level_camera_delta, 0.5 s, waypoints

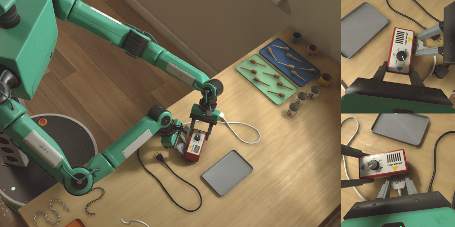R 159 1516 832, 49 86 -15, -29 0 -96, 39. L 228 1508 891, -15 86 -48, -96 0 29, 58. Camera 1546, 6 83 55, 100 -7 0

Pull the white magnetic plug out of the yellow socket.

R474512494500510500490 L501499500500499500490
